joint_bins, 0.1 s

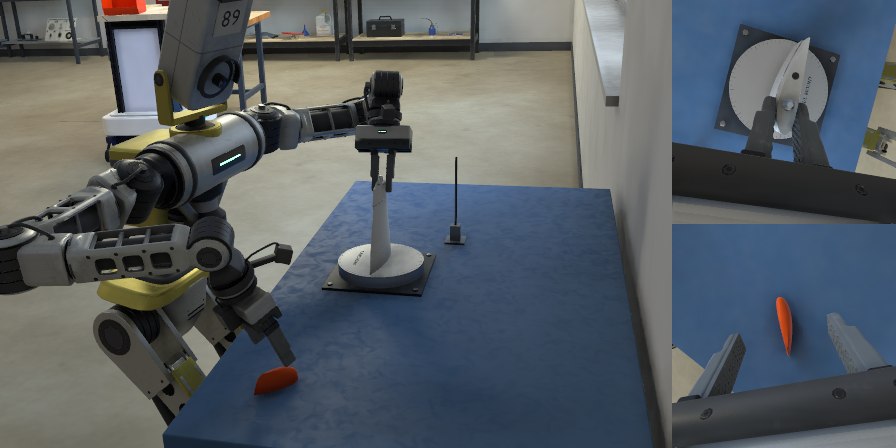R joints 55 88 -52 115 -76 75 -37, 383 -340 78, 18 34 -92, 88 -48 0, 80. L joints 79 61 -54 123 -74 88 -13, 367 157 177, 11 -45 -88, -97 -23 0, 17. Torso joints 305. Base. Camera 958 -1252 681, -42 84 -36, 90 43 -5

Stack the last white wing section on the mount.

128 128 128 128 128 128 128 185 129 126 128 127 128 129 129 95 128 128 128 128
